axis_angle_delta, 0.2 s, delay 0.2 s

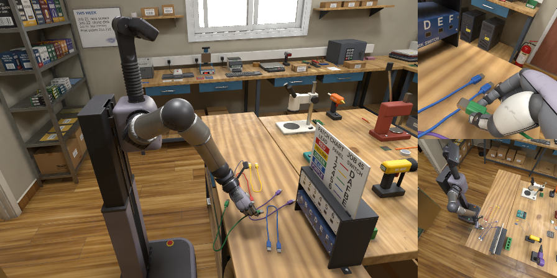R 460 -357 71, 55 4 -83, 7 -100 0, 3, tips 13 28 105, 14 50 106, 6 38 52, -9 36 46. Base. Camera 249 -1016 737, 8 88 -47, 99 -11 -4

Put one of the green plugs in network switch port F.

position: 4.0 -9.0 0.5; rotation: -0.35 0.76 0.54 0.3; gripper: 0.0; thumb: 0.2 1.0 -0.3; index: 0.1 -1.1 -0.4; middle: 0.0 0.0 0.0; ring: 0.0 0.0 0.1
base: 0.0 0.0 0.0
